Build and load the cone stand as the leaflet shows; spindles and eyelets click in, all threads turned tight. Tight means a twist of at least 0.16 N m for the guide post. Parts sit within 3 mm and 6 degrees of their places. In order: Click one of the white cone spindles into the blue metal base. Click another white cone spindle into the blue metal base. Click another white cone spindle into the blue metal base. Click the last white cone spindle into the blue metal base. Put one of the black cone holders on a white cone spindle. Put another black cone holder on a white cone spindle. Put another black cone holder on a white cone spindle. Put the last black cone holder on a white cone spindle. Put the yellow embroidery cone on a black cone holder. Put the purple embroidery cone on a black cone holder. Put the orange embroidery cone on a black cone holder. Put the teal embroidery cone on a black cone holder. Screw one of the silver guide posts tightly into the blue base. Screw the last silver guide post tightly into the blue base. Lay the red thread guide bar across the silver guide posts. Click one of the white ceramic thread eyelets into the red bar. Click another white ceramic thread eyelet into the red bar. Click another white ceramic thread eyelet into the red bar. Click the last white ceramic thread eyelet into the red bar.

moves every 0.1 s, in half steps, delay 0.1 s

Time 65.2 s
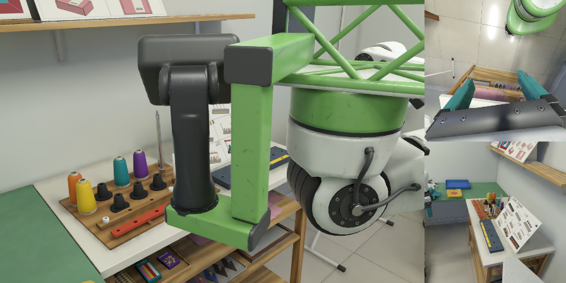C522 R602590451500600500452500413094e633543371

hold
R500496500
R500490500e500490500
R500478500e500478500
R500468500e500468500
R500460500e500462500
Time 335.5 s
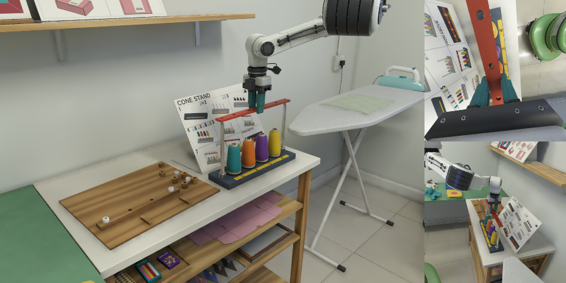C522 R539592545500600500565500424027e621507533

R500512500
R500508500
hold
hold
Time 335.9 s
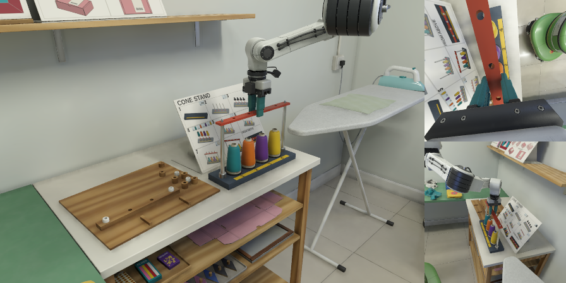C522 R539594544500600500565500424027e620509533

R500502500500500500517
hold
hold
hold
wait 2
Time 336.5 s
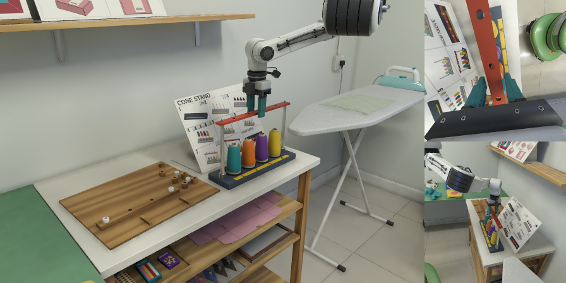C522 R539595544500600500565500424044e620509533

R500488498
R500472498
R494464498500500500486
R484468498
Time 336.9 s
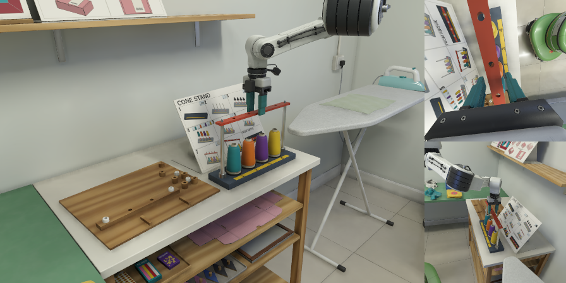C522 R539590544500600500565500424044e621506533

R470476496
R456480495
R438482493e442492525
R416480491e420492531
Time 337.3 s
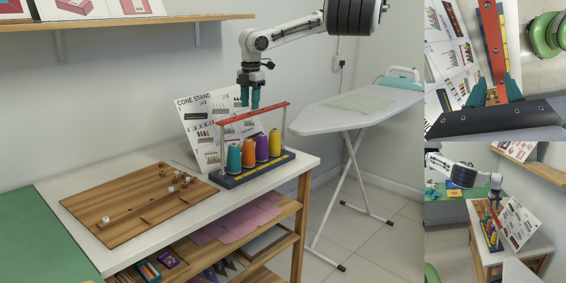C522 R532586543500600500565500424035e616505536

R400484488e404498531
R392490484e396506528
R394504480
R398522478
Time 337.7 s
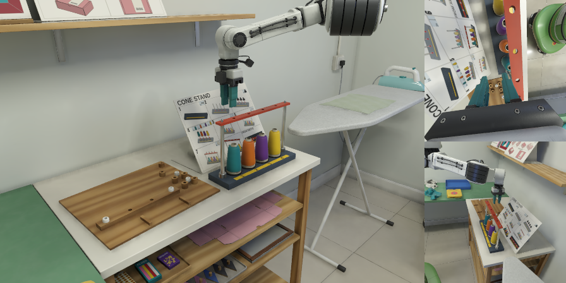C522 R509584540500600500565500424030e592505542

R406544475
R416564473
R425574467
R431574457500498500500e424550489
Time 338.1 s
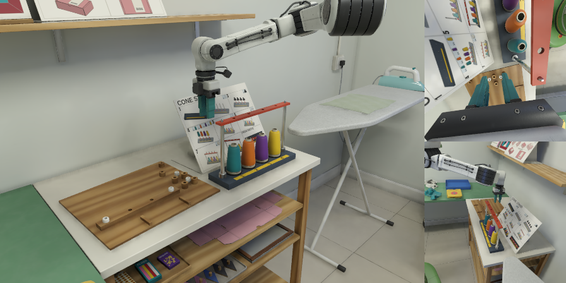C522 R491596534501600500565499424030e573515542

R435570445e426544485
R439562435e428544481
R441554425e432544477
R443548419e432542473
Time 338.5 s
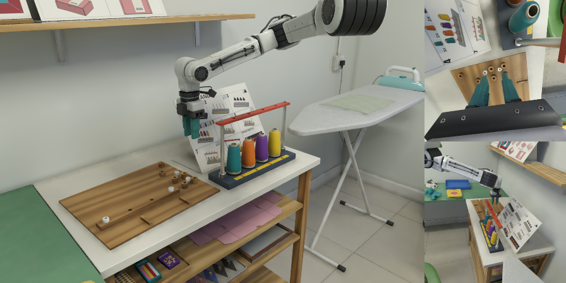C522 R480608523501600500566499425030e561522540

R445546415e432540469
R449548415e433540465
R455558423500498502500e439544463
R465568437
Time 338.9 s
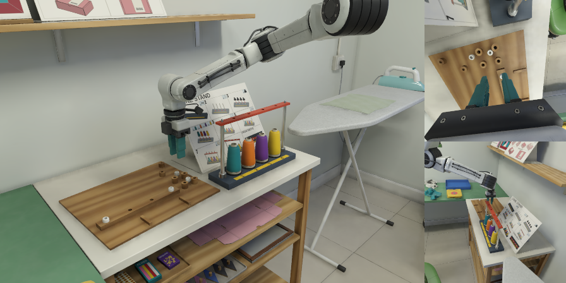C522 R467620504501600500566499425030e544533531

R475570454
R484566472
R492552486
R496534494
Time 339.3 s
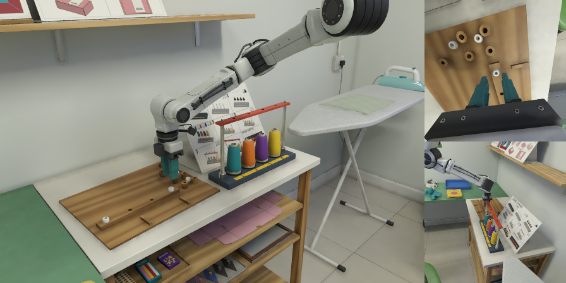C522 R464633497500600500566499425030e539540526

R500518498
R500508500
R500502500
R500500498
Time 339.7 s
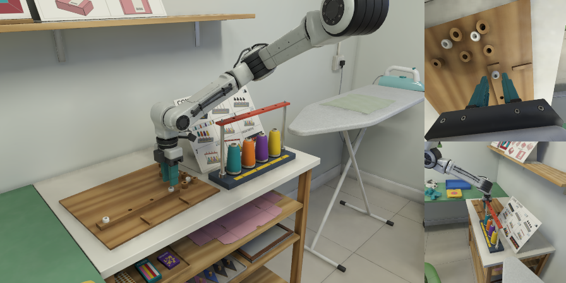C522 R463636497500600500566500425030e538544523

hold
R500500500
hold
R500500500
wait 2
R502516500
R502534500e494514488
R502536498e492514488
